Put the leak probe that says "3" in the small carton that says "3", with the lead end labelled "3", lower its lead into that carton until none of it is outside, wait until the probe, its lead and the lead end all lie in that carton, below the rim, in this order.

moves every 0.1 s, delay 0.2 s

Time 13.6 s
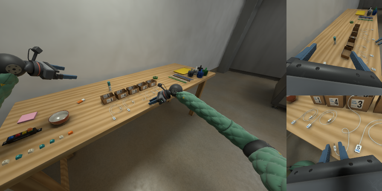C533 R513615400423561519524500597026e644622309 L391550388537542583582527450110e320611265

R501499499
R500498499500500500474
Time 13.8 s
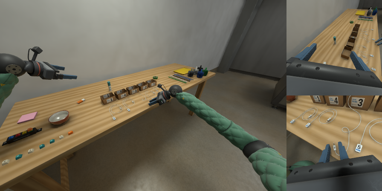C533 R513616400423561519524500597026e644623309 L391550388537542583582527450110e320611264

hold
hold
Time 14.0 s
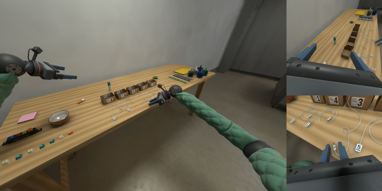C533 R513616400423561519524500597026e644623309 L391550388537542583582527450110e320611265

hold
hold
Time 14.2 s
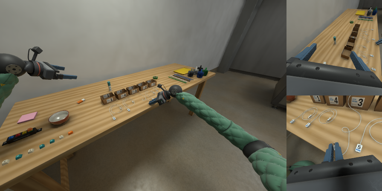C533 R513616400423561519524500597007e644623309 L391550388537542583582527450110e320611265

hold
R500490500
R498480502500499500500
R495466505
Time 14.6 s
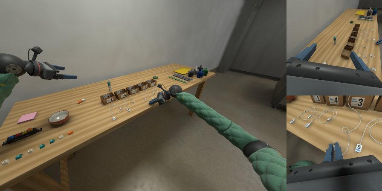C533 R513616400423561519524500597007e644623309 L391550388537542583582527450110e320611265

R493456507500499501500
R492448509
